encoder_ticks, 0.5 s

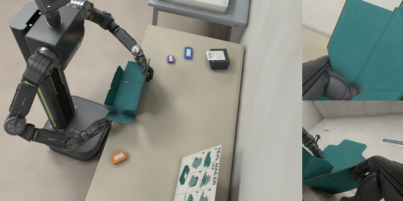R joints -22 53 -12 99 -14 47 54, 376 -232 873, 44 69 -57, 35 46 82, 38, tips 12 14 104, 18 64 105, 4 65 105, -11 65 102, -23 67 92. L joints 5 42 -29 99 102 -18 10, 493 125 883, 11 -93 -34, -99 -11 -2, 0, tips 15 -32 103, 18 -42 105, 4 -41 104, -9 -40 102, -23 -40 91. Torso joints 764. Base. Camera 794 -928 2373, -13 52 -84, 95 32 6
1795,2656,1911,3173,1883,2587,2664,38,12,14,104,18,64,105,4,65,105,-11,65,102,-23,67,92,2104,2520,1714,3179,3203,1847,2167,0,15,-32,103,18,-42,105,4,-41,104,-9,-40,102,-23,-40,91,764,0,0,2048

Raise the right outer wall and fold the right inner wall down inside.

1755,2740,1911,3332,1892,2424,2739,55,12,5,104,18,76,105,4,73,105,-11,74,102,-23,75,92,2103,2517,1710,3174,3201,1846,2166,0,13,-61,86,16,-21,94,4,-32,99,-9,-35,99,-23,-40,91,763,0,0,2048
